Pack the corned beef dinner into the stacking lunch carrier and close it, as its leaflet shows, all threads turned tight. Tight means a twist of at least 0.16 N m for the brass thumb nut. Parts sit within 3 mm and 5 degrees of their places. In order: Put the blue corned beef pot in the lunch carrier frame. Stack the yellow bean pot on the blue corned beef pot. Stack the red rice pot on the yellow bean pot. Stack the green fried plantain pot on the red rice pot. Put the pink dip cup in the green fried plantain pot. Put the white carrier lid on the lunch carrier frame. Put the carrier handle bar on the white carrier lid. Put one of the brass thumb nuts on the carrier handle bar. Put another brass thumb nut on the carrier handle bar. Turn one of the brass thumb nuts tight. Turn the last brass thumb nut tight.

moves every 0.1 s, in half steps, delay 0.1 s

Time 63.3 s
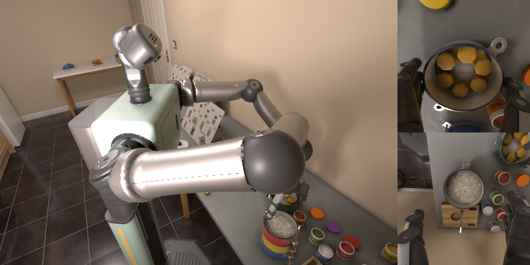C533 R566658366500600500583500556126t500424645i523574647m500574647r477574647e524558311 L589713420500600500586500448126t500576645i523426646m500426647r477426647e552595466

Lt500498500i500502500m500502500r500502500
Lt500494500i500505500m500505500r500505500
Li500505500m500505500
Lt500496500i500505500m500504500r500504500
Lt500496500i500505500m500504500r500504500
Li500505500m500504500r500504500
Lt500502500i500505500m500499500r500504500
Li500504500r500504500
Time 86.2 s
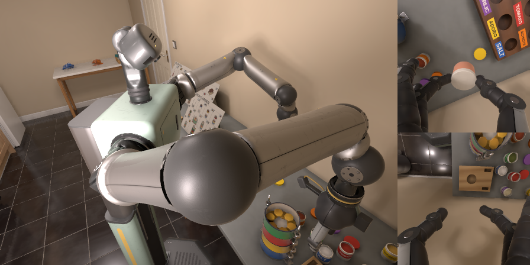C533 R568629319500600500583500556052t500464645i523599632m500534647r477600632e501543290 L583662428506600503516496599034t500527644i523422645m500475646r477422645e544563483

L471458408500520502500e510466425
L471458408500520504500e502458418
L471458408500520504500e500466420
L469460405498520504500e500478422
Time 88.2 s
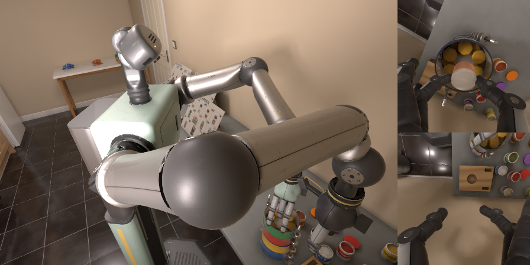C533 R568629319500600500583500556052t500464645i523599632m500534647r477600632e501543290 L565665368500600500558500582034t500527644i523422645m500475646r477422645e545563434

hold
hold
L500500504
hold
hold
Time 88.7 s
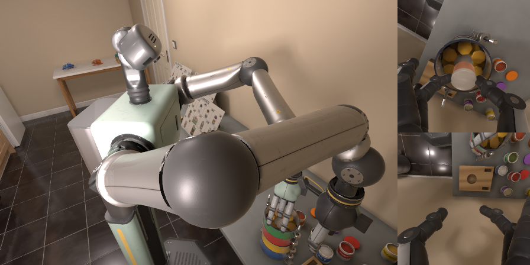C533 R568629319500600500583500556052t500464645i523599632m500534647r477600632e501543290 L565665368500600500558500582034t500527644i523422645m500475646r477422645e546563434

L498498504
hold
hold
L496504502498500496500
L496512502495500492500
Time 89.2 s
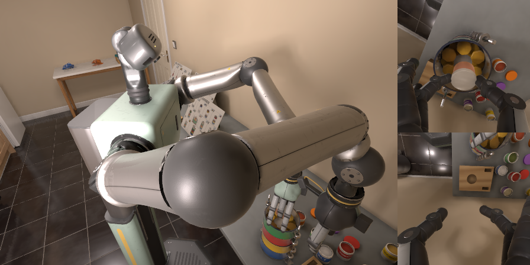C533 R568629319500600500583500556052t500464645i523599632m500534647r477600632e501543290 L566665369500600500558500582034t500527644i523422645m500475646r477422645e546563435

L494524502491500487500
L494532502491500485500
L496532502
L496530502
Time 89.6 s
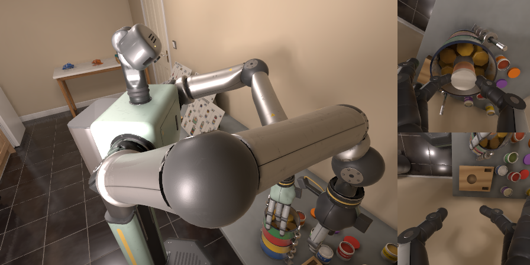C533 R568629319500600500583500556052t500464645i523599632m500534647r477600632e501543290 L565671368509599495558499582034t500527644i523422645m500475646r477422645e547566438

L498516502
L498504502
L498498502498500498500
hold
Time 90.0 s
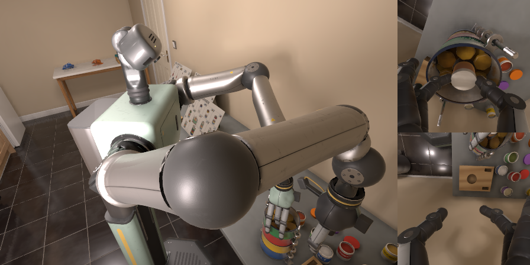C533 R568630319500600500583500556052t500464645i523599632m500534647r477600632e501543290 L565675368509599494558499582034t500527644i523422645m500475646r477422645e548569438

hold
L500504502
L500512502
L498512502
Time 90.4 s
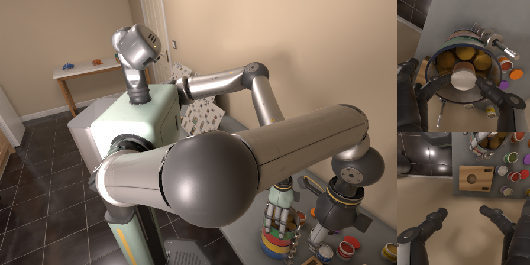C533 R568629319500600500583500556052t500464645i523599632m500534647r477600632e501543290 L565676368510599494558499582034t500527644i523422645m500475646r477422645e548570437

L498510504
L498508504
L498508504
hold
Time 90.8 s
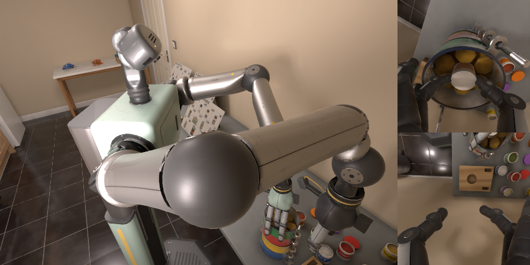C533 R568629319500600500583500556052t500464645i523599632m500534647r477600632e501543290 L565678368510599494558499582034t500527644i523422645m500475646r477422645e548571437

hold
hold
L500500502t500483495m500526490
Lt500499500m500501500
Lt500501500m500500501
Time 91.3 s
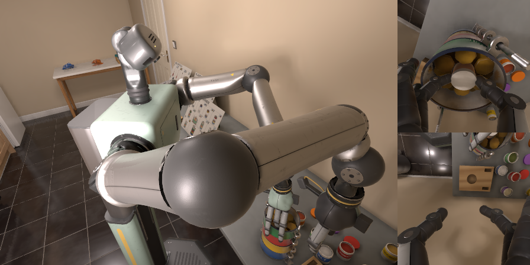C533 R568629319500600500583500556052t500464645i523599632m500534647r477600632e501543290 L565679368510599494558499582034t500527644i523422645m500475646r477422645e548571437

Lm500499500
Lt500500499
Lt500500499
Lt500504500i500498499m500495500r500498499
Lt500506500i500487493m500493500r500488493
Lt500506501i500486492m500492501r500483491
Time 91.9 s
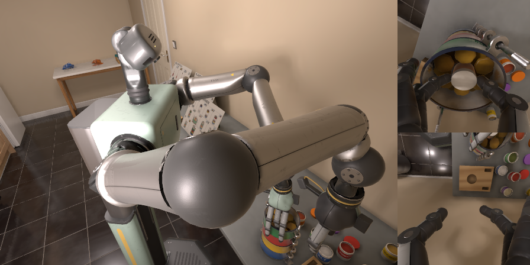C533 R568629319500600500583500556052t500464645i523599632m500534647r477600632e501543290 L565679368510599494558499582042t500531644i523421645m500472646r477421644e548571437

Lt500503501i500484490m500493501r500484490
Li500487491r500488491
Li500490493m500495501r500496496
Li500493495r500495496
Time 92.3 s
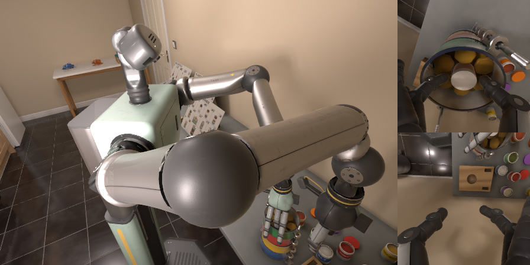C533 R568629319500600500583500556052t500464645i523599632m500534647r477600632e501543290 L565678368510599494558499582051t500535645i523403633m500467646r477405636e548571437

hold
Lr500496497
L498494502t500501500i500498498m500495501r500496496
L498482502r500496496
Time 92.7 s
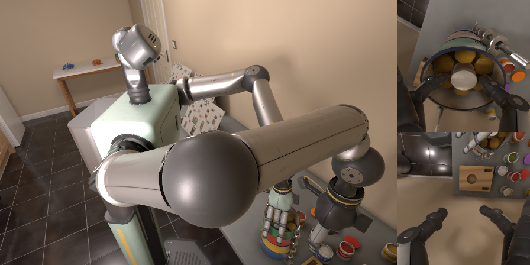C533 R568629319500600500583500556052t500464645i523599632m500534647r477600632e501543290 L565678368510599494558499582051t500535645i523399631m500466646r477401633e548571437

L498464502
L496446502m500498500e492464503
L496426504m500502500
L497410508500498502500m500504499
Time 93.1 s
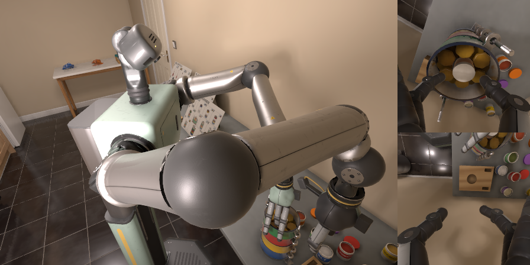C533 R568629319500600500583500556052t500464645i523599632m500534647r477600632e501543290 L565669368510599494558499582056t500536645i523399631m500462647r477398629e547564439

L496412528500488502500
L492430560500472504500
L486452585500458506500
L485472597497450508500e500488586
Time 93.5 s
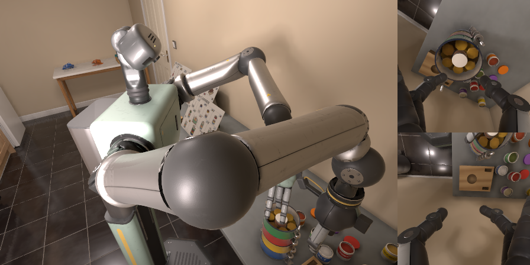C533 R568629319500600500583500556052t500464645i523599632m500534647r477600632e501543290 L564653377509599495545501589053t500536645i523399631m500465646r477397629e546556452

L485486601498448506500
L484492603500448506500e491498592
L484496603500448506500e480484585
L484496603500448506500e476488584
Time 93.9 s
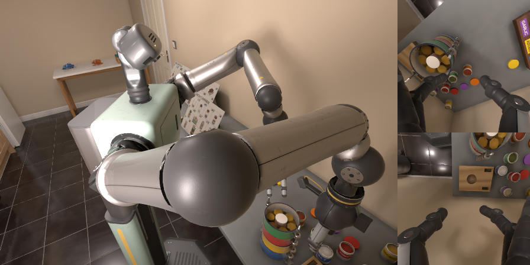C533 R568630319500600500583500556052t500464645i523599632m500534647r477600632e501543290 L561650399506600496507504600053t500536645i523399631m500465646r477397629e543553473

L483498601500450506500e478504587
L482500603500448506500e475514588
L484500603500448504500e468510586
L484500603502448504500e456496579
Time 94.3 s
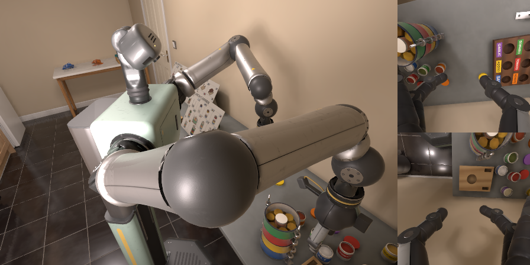C533 R568629319500600500583500556052t500464645i523599632m500534647r477600632e501543289 L558650418504600497473504596053t500536645i523399631m500465646r477397629e539554488

L482500603502448504500e452498577
L483500601502448504500e452512577
L483500599502448504500e452524575
L485502597502450502500e449528570
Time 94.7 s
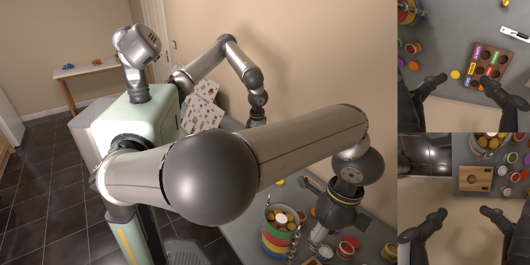C533 R568629319500600500583500556052t500464645i523599632m500534647r477600632e501543289 L555650441502600498437502578053t500536645i523399631m500465646r477397629e528555507

L486502585502456502500
L489500563502468502500
L491498539502480502500
L495498516
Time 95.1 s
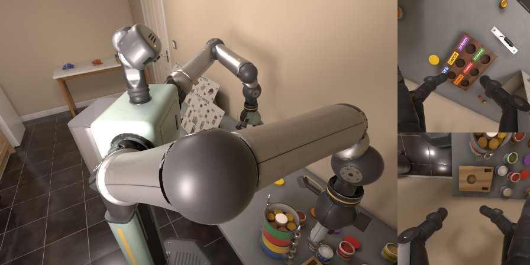C533 R568629320500600500583500556052t500464645i523599632m500534647r477600632e501543290 L552651460500600499414500552053t500536645i523399631m500465646r477397629e516562523

hold
hold
hold
hold
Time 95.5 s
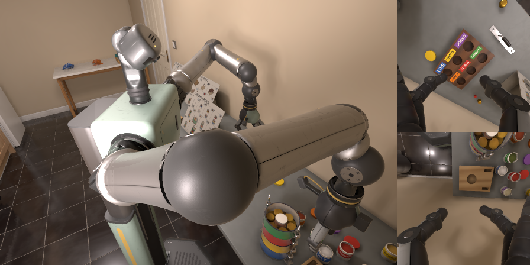C533 R568629319500600500583500556052t500464645i523599632m500534647r477600632e501543290 L552651461500600500413500550053t500536645i523399631m500465646r477397629e516562523

L498498498
hold
hold
L498498498
hold
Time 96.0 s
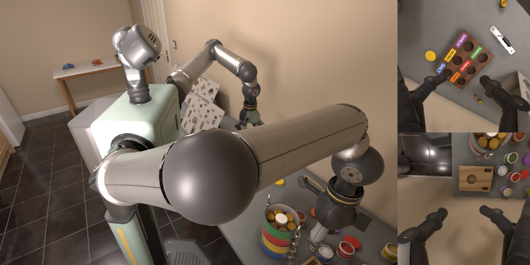C533 R568629319500600500583500556052t500464645i523599632m500534647r477600632e501543290 L552651461500600500413500550053t500536645i523399631m500465646r477397629e517562522

hold
B497504504
B492511512
B487519520
B482526528
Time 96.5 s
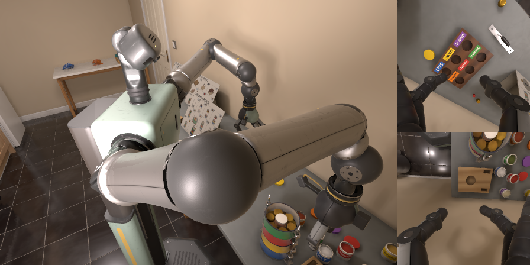C533 R569630324500600501581500558052t500464645i523599632m500534647r477600632e502543296 L549651465499600500412499548053t500536645i523399631m500465646r477397629e510562530

B476534536
B471540542
B468544547
B464548553
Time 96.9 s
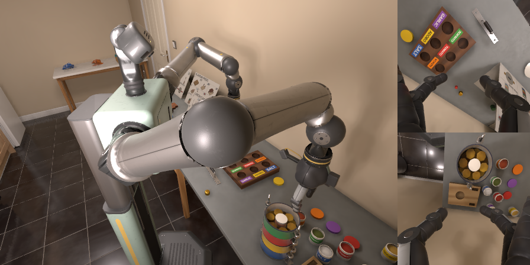C533 R567629358500600500574500567052t500464645i523599632m500534647r477600632e505543323 L531651496500600500407500538053t500536645i523399631m500465646r477397629e483562556

B462550555
B459553558
B459554560
B459555560
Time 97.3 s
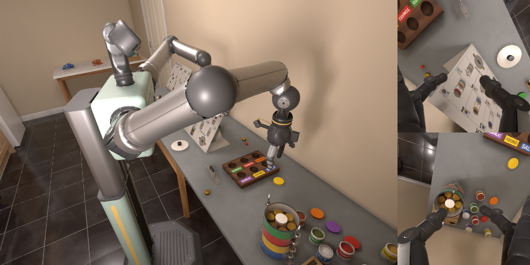C533 R558630404500600500562500579052t500464645i523599632m500534647r477600632e503543360 L500651534500600500402500521053t500536645i523399631m500465646r477397629e441562586

B460553558
B462550555
B464548553
B469542546
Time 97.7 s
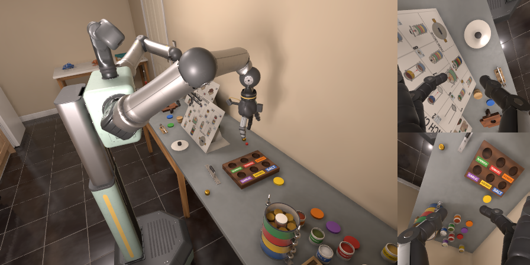C533 R543629446500600500548500587052t500464645i523599632m500534647r477600632e497543388 L465651565500600499400500506053t500536645i523399631m500465646r477397629e406562603

B473537540
B477531534
B482525527
B487518520
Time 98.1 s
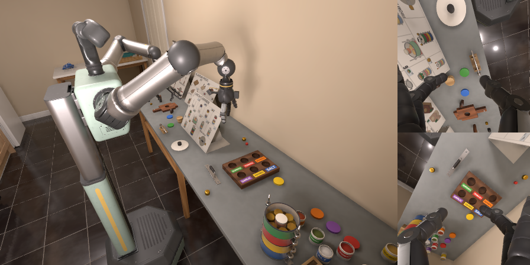C533 R525629479500600500536500593052t500464645i523599632m500534647r477600632e486543418 L431651586500600499400500492053t500536645i523399631m500465646r477397629e365562617

B493511511
hold
hold
hold
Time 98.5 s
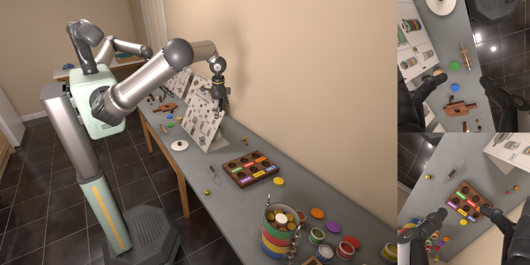C533 R521629486500600500533500594052t500464645i523599632m500534647r477600632e485543422 L424651590500600499401500489053t500536645i523399631m500465646r477397629e360562618

hold
hold
hold
hold
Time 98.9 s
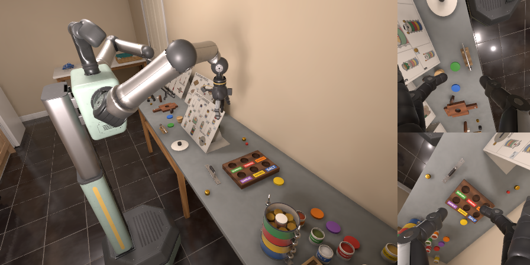C533 R521629485500600500533500594052t500464645i523599632m500534647r477600632e485543421 L424651589500600500401500489053t500536645i523399631m500465646r477397629e359562618

hold
hold
hold
R485512508
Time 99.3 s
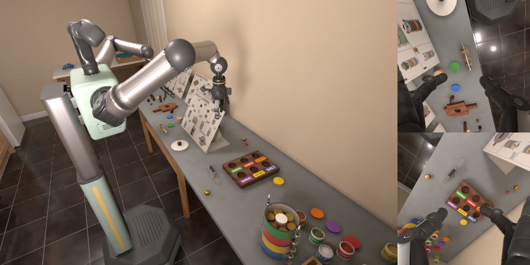C533 R521629485500600500533500594052t500464645i523599632m500534647r477600632e485543422 L424651590500600499401500489053t500536645i523399631m500465646r477397629e360562618

R469528524
R455546538
R444556547
R437564552
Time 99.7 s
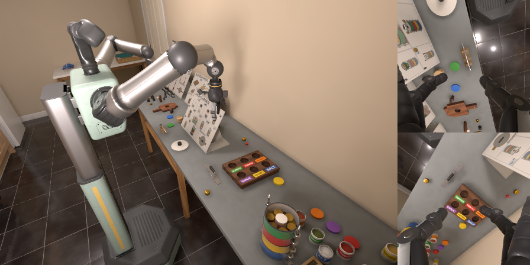C533 R514637491500600500534500594052t500464645i523599632m500534647r477600632e488547426 L424651590500600500401500489053t500536645i523399631m500465646r477397629e360562618

R436566553e515526550
R435566555e513526556
R436566553e513532559
R436566553e512536563
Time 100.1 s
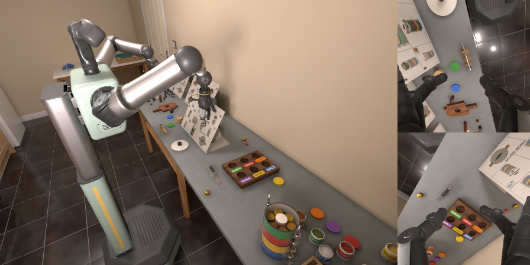C533 R501652504500600499534501594052t500464645i523599632m500534647r477600632e491553438 L424651590500600500401500489053t500536645i523399631m500465646r477397629e360562618

R436566553e508538567
R436566553e504542569
R440564551e500544571
R437564552e496546573
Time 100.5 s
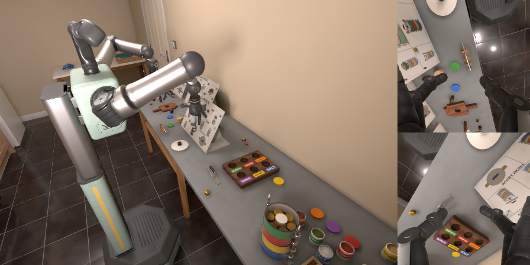C533 R487667516500600499533501594052t500464645i523599632m500534647r477600632e492561453 L424651590500600499401500489053t500536645i523399631m500465646r477397629e360562618

R436566553e490548576
R437566552e486548572
R440564551
R439566550
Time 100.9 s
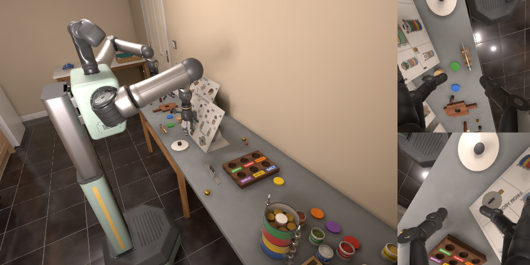C533 R474682529500600499533501594052t500464645i523599632m500534647r477600632e488572470 L424651590500600499401500489053t500536645i523399631m500465646r477397629e360562618

R439564550
R439566550
R443564548e462554563
R453552536e466542549
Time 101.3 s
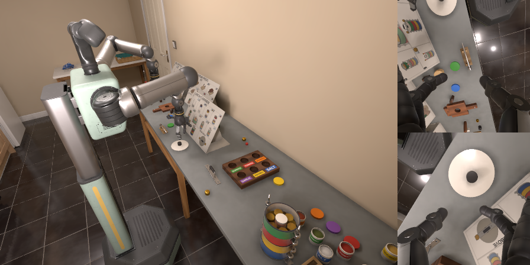C533 R463695539500600499533501594052t500464645i523599632m500534647r477600632e483582482 L424651590500600500401500489053t500536645i523399631m500465646r477397629e360562618

R468536525e476532535
R485518511e487516518
hold
hold
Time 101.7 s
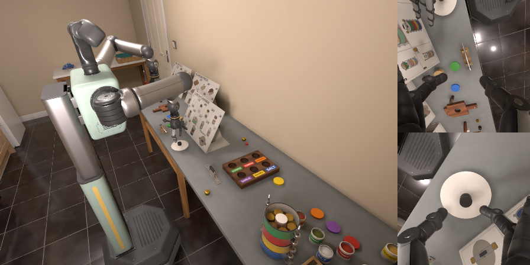C533 R456704546500600499533500594052t500464645i523599632m500534647r477600632e477589490 L424651590500600499401500489053t500536645i523399631m500465646r477397629e360562618

hold
R501510498t500502500i500503497m500498500r500503497
R504522501t500505500m500495500e499530502
R504536501t500505500e500550497
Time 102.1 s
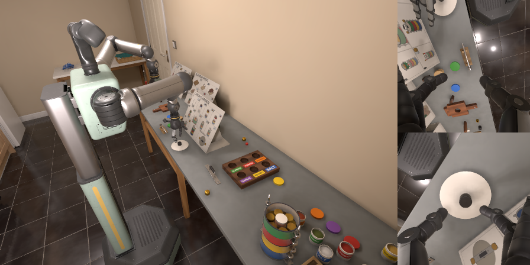C533 R456705546500600500533500594051t500465645i523599632m500533647r477600632e477592490 L424651590500600499401500489053t500536645i523399631m500465646r477397629e360562618

R504542501t500504499m500495499r500503497e496544499
R501538498t500513497i500501499m500481495r500501499
R500524497t500502500i500504497m500498500r500503497
R498512496i500503498m500504501r500503498
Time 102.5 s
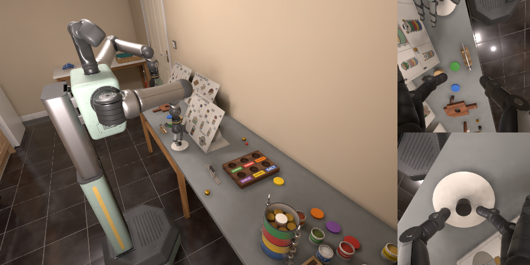C533 R457713547500600499533500594037t500470644i523598633m500525645r477599633e476598490 L424651590500600499401500489053t500536645i523399631m500465646r477397629e360562618

R500504497i500504496
Ri500503497r500504496
hold
Rt500502500m500499500
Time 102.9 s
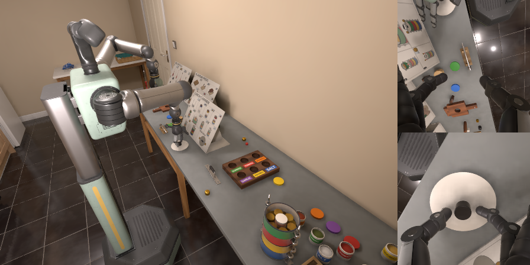C533 R457715547500600500533500594040t500471645i523602630m500528646r477601630e476600490 L424651590500600499401500489053t500536645i523399631m500465646r477397629e360562618

Rt500505500m500496501
hold
Rt500505500m500496500
Rt500505500m500494500
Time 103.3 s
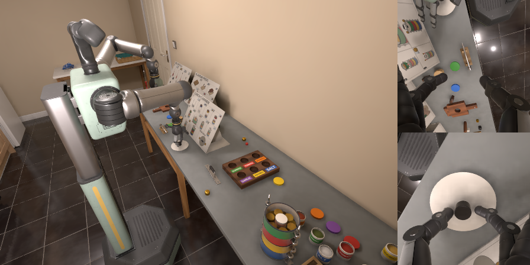C533 R457715547500600500533500594032t500475645i523602629m500525647r477603629e476600490 L424651590500600499401500489053t500536645i523399631m500465646r477397629e360562618

Rt500505500m500494500
Rt500501500m500495500
Rt500499500m500494500
Rt500512496i500498502m500482493r500497502
Rt500525489i500494505m500466482r500495504
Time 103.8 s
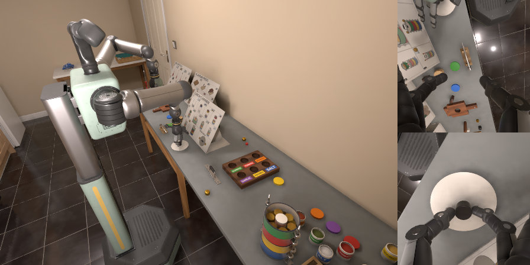C533 R457715547500600500533500594024t500477645i523602630m500518647r477602629e476600490 L424651590500600499401500489053t500536645i523399631m500465646r477397629e360562618

Rt500534482m500456470r500494505
Ri500494505m500457472r500494505
Ri500494505m500456471r500494505
Ri500493505r500493505
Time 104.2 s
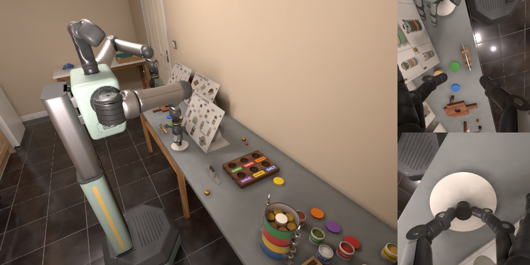C533 R457715547500600500533500594020t500480644i523596635m500518646r477596634e476600490 L424651590500600499401500489053t500536645i523399631m500465646r477397629e360562618

Rt500532484i500493505r500493504
R498496496i500494504r500493504
R500486497i500494503r500493504
R498472499
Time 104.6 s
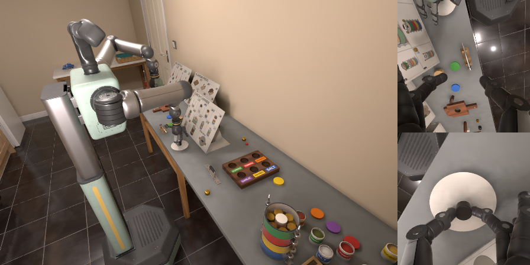C533 R457714547500600500533500594020t500480644i523587641m500518646r477587640e476599490 L424651590500600499401500489053t500536645i523399631m500465646r477397629e360562618

R498452499i500496502r500494503
R501434496i500495503r500494503
R511418484e521444478
R523410470r500496502e526436467
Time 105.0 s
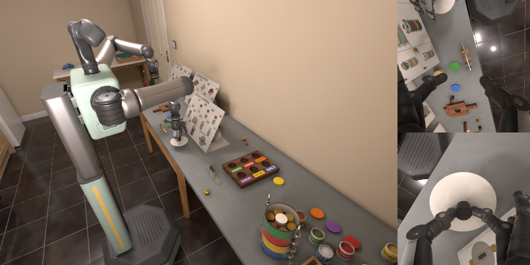C533 R458701546501600500533500594020t500480644i523581644m500518646r477580644e480590487 L424651590500600499401500489053t500536645i523399631m500465646r477397629e360562618

R536418455e537442447
R551434441499502502500e540448434
R557448430e540456426
R562454424500502500500e536462421
